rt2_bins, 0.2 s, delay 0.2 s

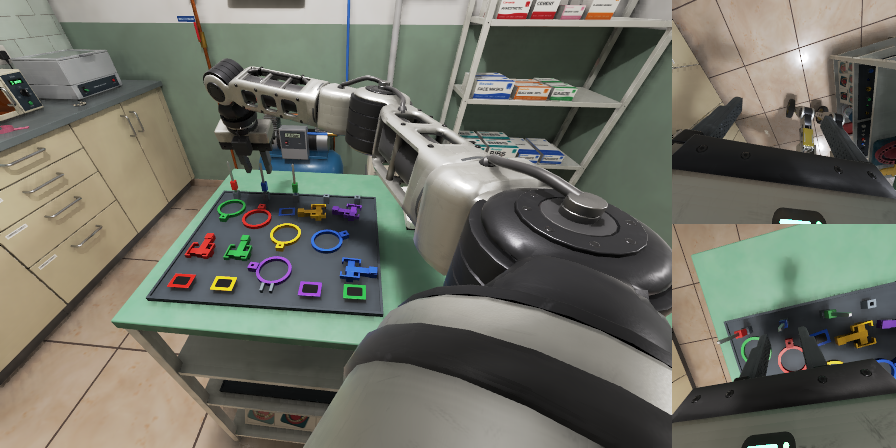R 583 -443 972, 15 -25 -96, -86 -51 0, 40. L 420 358 1068, 0 0 -100, 0 -100 0, 110. Base. Head -55 40. Camera 89 -69 1284, 44 -63 -64, -82 -57 0

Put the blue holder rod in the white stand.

0 129 127 126 128 128 128 162 128 128 128 128 128 128 0 128 128 128 128 128
